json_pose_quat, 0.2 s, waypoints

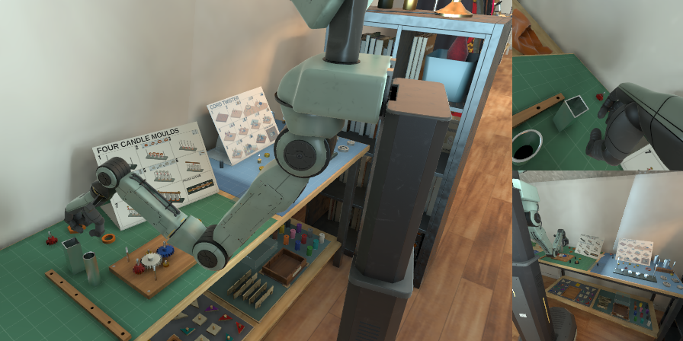R 716 39 90, -1 -1 -100, 100 2 -1, 13, tips 22 34 129, 23 79 131, 8 52 90, -13 48 80. Base. Camera -70 723 821, 30 -83 -47, -93 -35 3
{"arm": {"position": [0.716, 0.039, 0.090], "rotation": [0.000, 0.699, 0.715, -0.004], "gripper": 0.013, "thumb": [0.022, 0.034, 0.129], "index": [0.023, 0.079, 0.131], "middle": [0.008, 0.052, 0.090], "ring": [-0.013, 0.048, 0.080]}, "base": [0.000, 0.000, 0.000]}

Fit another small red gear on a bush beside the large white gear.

{"arm": {"position": [0.767, 0.036, 0.085], "rotation": [0.006, 0.706, 0.709, 0.004], "thumb": [0.022, 0.033, 0.129], "ring": [-0.013, 0.049, 0.080]}, "base": [0.000, 0.000, -0.001]}
